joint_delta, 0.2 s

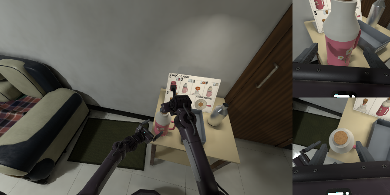R joints 8 -3 -15 101 5 -79 -5, 572 -99 323, 49 12 -86, 25 -97 1, 68. L joints 1 0 -16 65 -26 4 -10, 535 -29 169, 70 -65 -31, -68 -73 0, 110. Torso joints 915. Base. Camera 133 5 905, 67 4 -74, 5 -100 0

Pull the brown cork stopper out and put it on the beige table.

R500499501498500502500500 L549479490425511519490500 B500500500
